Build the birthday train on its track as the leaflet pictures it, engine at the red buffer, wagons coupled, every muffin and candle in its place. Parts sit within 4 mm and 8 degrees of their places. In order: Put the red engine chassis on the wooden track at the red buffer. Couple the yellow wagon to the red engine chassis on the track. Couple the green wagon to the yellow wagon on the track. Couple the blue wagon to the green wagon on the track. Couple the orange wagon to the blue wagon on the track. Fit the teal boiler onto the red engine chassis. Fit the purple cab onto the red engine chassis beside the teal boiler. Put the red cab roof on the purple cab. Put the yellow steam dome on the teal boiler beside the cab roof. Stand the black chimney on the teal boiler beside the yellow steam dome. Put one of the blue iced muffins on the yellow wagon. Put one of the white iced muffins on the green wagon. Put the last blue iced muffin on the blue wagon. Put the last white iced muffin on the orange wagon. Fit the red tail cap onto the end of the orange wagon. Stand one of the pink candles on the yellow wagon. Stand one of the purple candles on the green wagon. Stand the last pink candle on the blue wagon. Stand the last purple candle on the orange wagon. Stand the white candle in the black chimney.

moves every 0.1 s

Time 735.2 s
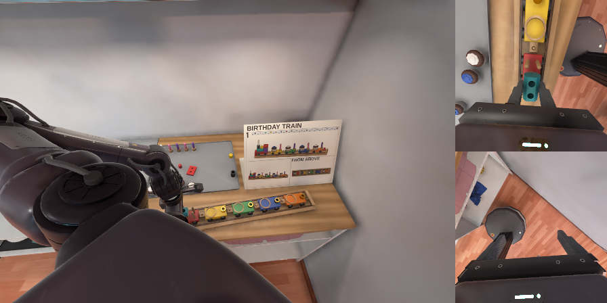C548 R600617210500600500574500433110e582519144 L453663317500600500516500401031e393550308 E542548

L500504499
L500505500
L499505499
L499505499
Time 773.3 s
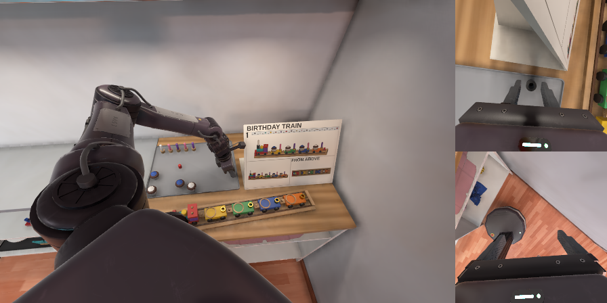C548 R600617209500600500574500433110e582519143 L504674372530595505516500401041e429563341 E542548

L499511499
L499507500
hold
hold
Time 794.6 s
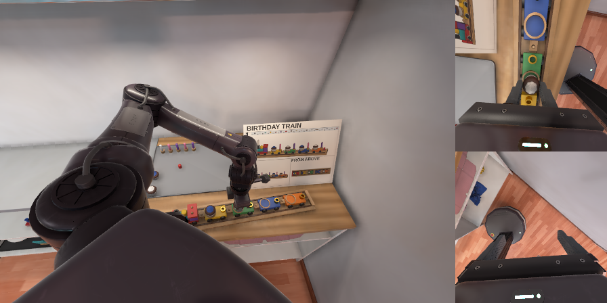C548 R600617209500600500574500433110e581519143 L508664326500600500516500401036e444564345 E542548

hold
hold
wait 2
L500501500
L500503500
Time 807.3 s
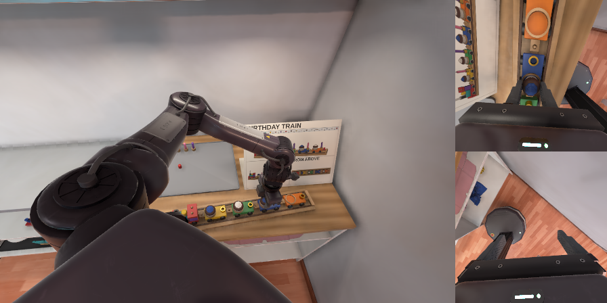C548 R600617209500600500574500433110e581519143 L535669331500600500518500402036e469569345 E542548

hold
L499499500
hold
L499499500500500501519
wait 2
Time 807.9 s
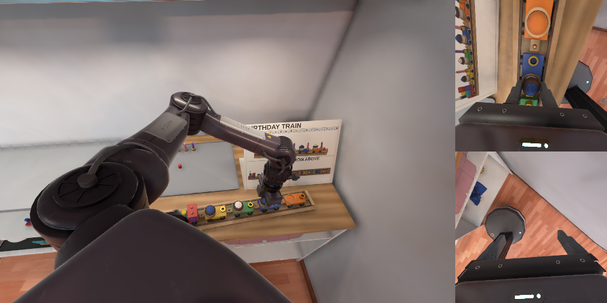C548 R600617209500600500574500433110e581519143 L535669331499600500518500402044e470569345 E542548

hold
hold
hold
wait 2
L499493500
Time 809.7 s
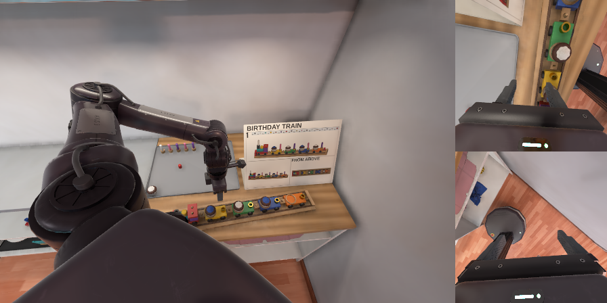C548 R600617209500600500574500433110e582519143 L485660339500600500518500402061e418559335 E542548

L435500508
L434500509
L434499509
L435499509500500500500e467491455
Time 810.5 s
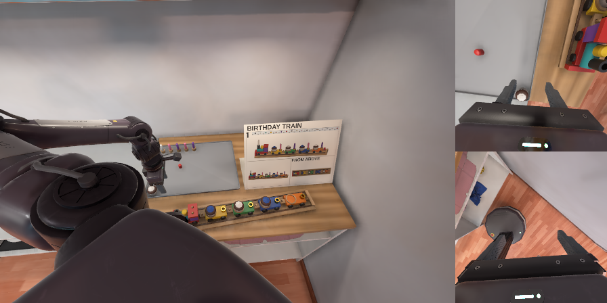C548 R600616210500600500574500433110e582519144 L428661347500600500518500402061e390549300 E542548

L454519506e497499493
L469517504
L481512502
L491506500
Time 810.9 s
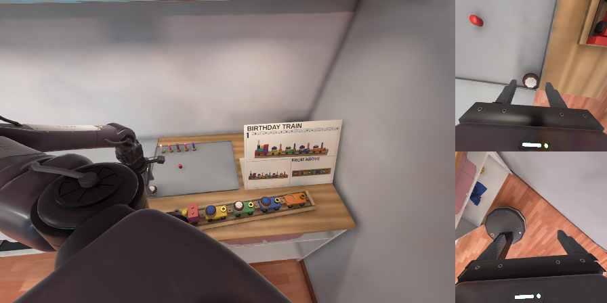C548 R600617210500600500574500433110e583519144 L414668349500600500517500402061e389549299 E542548

hold
hold
hold
hold
L500499498
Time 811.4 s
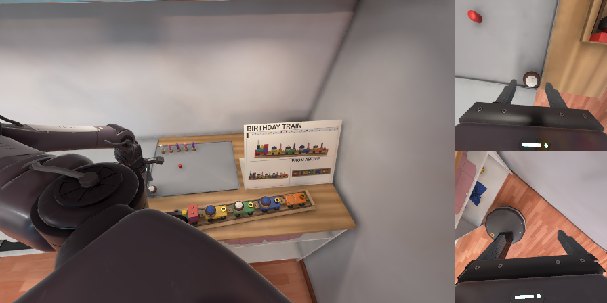C548 R600617210500600500574500433110e583519144 L413669349500600500517500402061e389549299 E542548

L501499498
hold
hold
hold
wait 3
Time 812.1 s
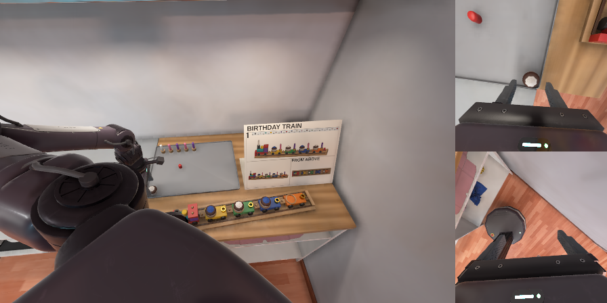C548 R600617210500600500574500433110e583519144 L413669349500600500518500402061e389549299 E542548

L500503499
L499507499500501500500
L499512499
L499515499
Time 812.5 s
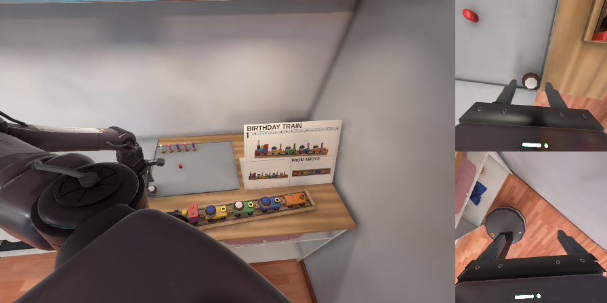C548 R600617210500600500574500433110e583519144 L413672349500600500517500401061e390550302 E542548

L500512499
L500508499
hold
L500500499
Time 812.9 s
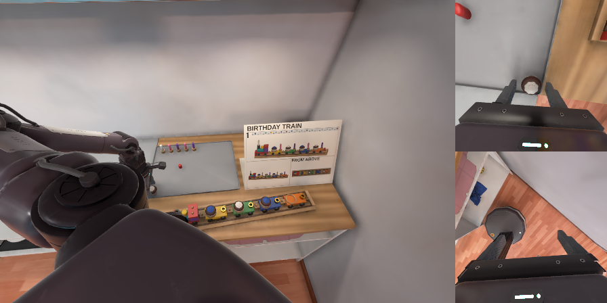C548 R600617210500600500574500433110e583519143 L413676349500600500517500401061e391551304 E542548

L500499499500500500473
hold
hold
hold
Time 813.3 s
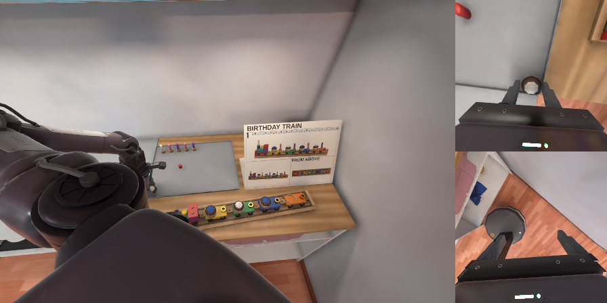C548 R600617210500600500574500433110e583519143 L413676349500600500517500401042e391551304 E542548

hold
hold
hold
hold
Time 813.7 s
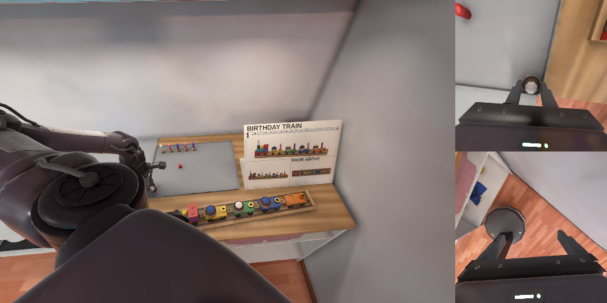C548 R600617210500600500574500433110e583519144 L413676349500600500517500401037e391551304 E542548

L500494499
L500486499501500500497
L503473499
L508463498e492494479
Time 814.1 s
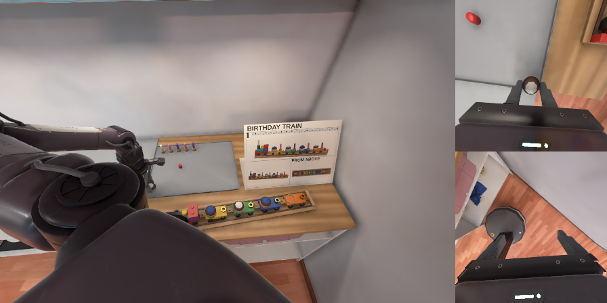C548 R600617210500600500574500433110e583519143 L413670349500600500517500401036e390549300 E542548

L518462497e494496483
L530467496e499499495
L543478495499500500500e502503507
L553489495
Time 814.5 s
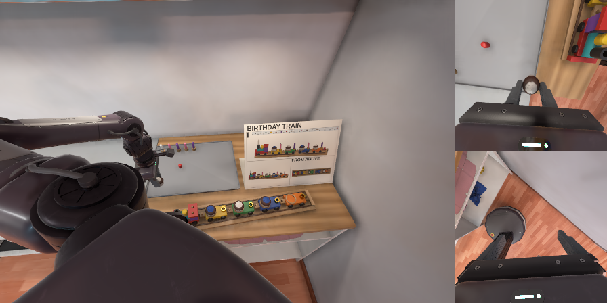C548 R600617210500600500574500433110e583519144 L429655348500600500517500401036e389548297 E542548

L560496495
L562499494
L562499493
L562499493
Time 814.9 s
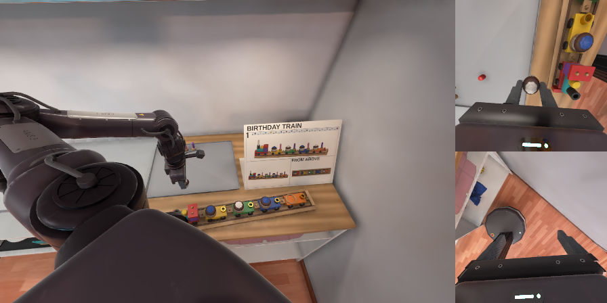C548 R600617210500600500574500433110e583519143 L453655346500600500517500401036e396552313 E542548

L562499494
L562499494
L562499494
L562500493
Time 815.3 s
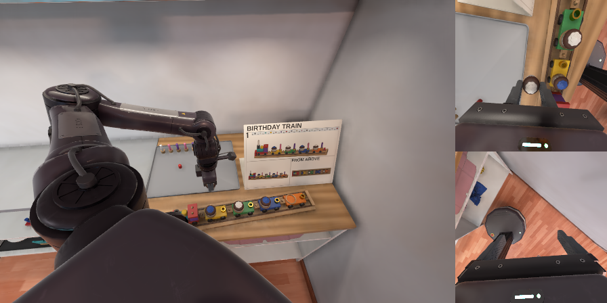C548 R600617210500600500574500433110e582519143 L484655343500600500517500401036e413558332 E542548

L561500493e555508533
L561499494e559505528
L562498495e561506522
L562499494e562506516
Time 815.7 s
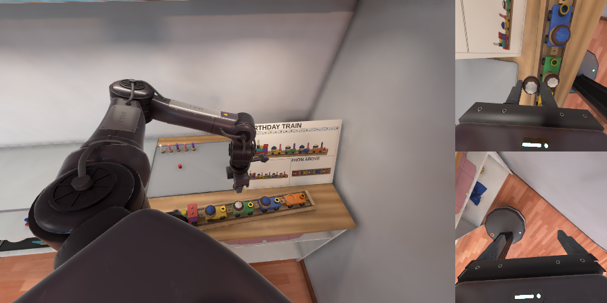C548 R600617209500600500574500433110e582519143 L507655341500600500517500401036e439561344 E542548

L561499493e562504510
L561499493e564499504
L562499494e564497498
L561500495e561498493
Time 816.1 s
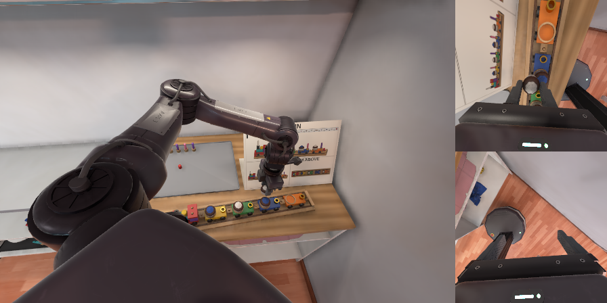C548 R600617209500600500574500433110e582519143 L538656338500600500517500401036e467562346 E542548

L557503494
L552505495
L542512495
L530519497
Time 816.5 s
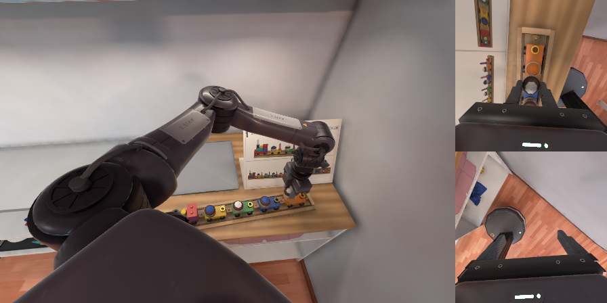C548 R599616209500600500574500433110e580518143 L560659336499600500517500401036e489563340 E542548

L517518499
L506512500
L500505500
hold
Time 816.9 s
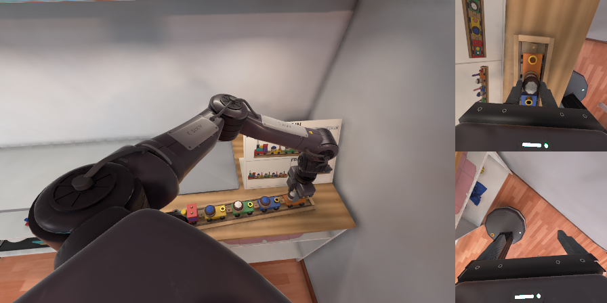C548 R599616209500600500574500433110e580518143 L563664336500600500517500401036e495566337 E542548

hold
hold
hold
hold
hold
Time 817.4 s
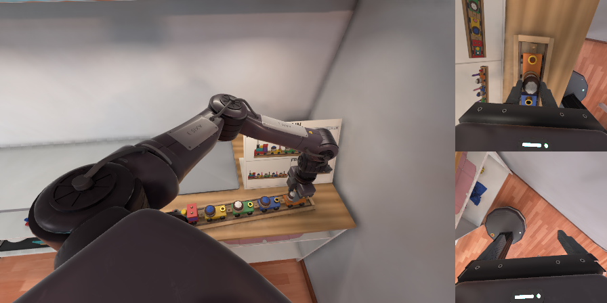C548 R599616209500600500574500433110e580518143 L563664336500600500517500401036e495566337 E542548

L497500501
hold
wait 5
L499500500
L499502499
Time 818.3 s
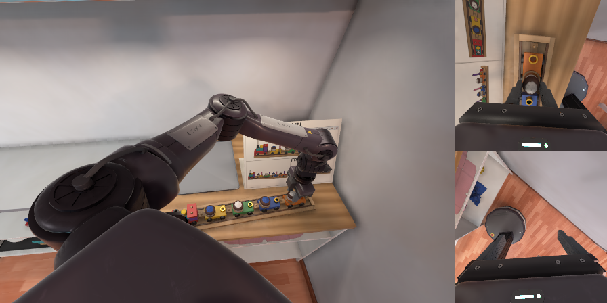C548 R599616209500600500574500433110e581518143 L563664336500600500517500401036e494567337 E542548

L498504499
L498504500
L499504500
L499504500
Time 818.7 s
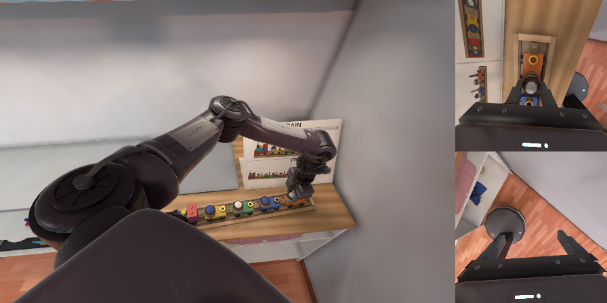C548 R599616209500600500574500433110e581518143 L563666336500600500517500401036e495568336 E542548

L498503500
hold
hold
L499499500500500500519
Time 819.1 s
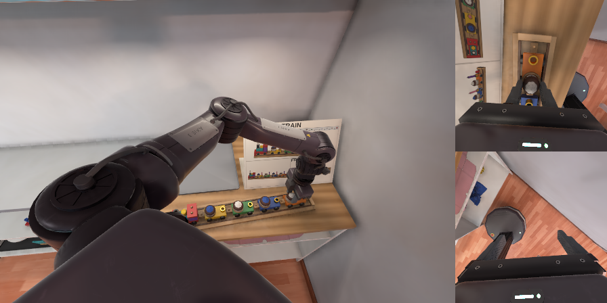C548 R599616209500600500574500433110e581518143 L563667336500600500517500401036e495568336 E542548

hold
hold
hold
hold
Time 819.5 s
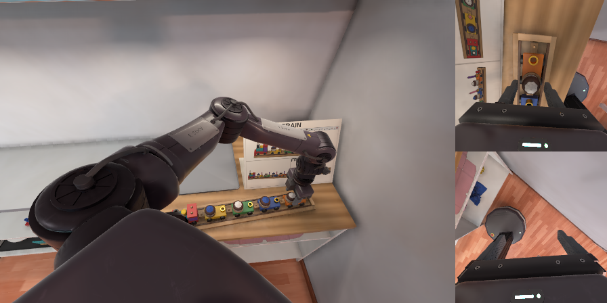C548 R599616209500600500574500433110e581518143 L563667336500600500517500401055e495568336 E542548

hold
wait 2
L498493499
L498486499
L495481501
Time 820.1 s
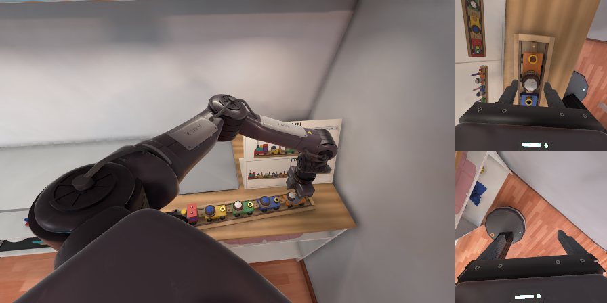C548 R599616209500600500574500433110e581518143 L562663336500600500516500401055e494567337 E542548

L488481502500500499480
L476489504500500498500e476491513
L463496506500500498500
L450499509501500497500
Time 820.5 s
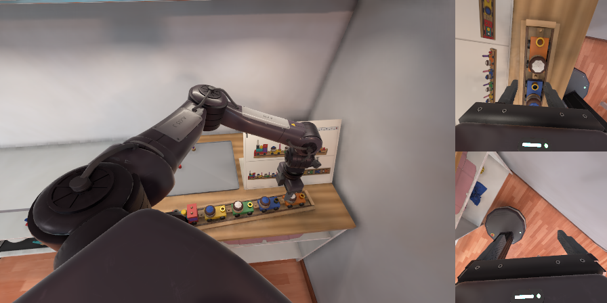C548 R599617209499600500574500433110e581518143 L550659338503600501516500401050e483564343 E542548

L441500512501500496500
L437500514500500496500
L436499515500500496500
L436500516500500495500e429491495
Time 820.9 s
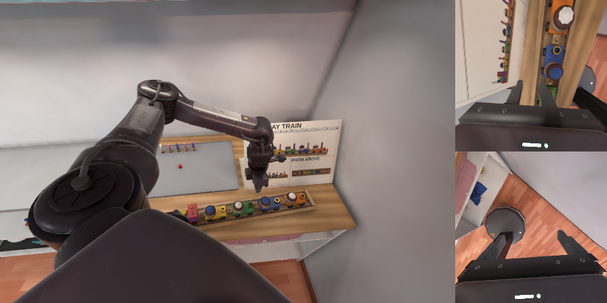C548 R600617209500600500574500433110e581518143 L527659344508600502517500401035e453562347 E542548

L437500518500500496500
L438499520501499496500
L438499521501499496500
L439500522500500496500
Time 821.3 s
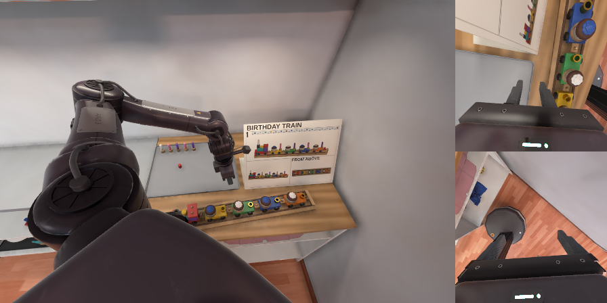C548 R600616209500600500574500433110e581518143 L496659354516599503517500401035e423558338 E542548

L440500524500500496500
L440499526501500496500
L440499527501500496500
L441500528501500496500
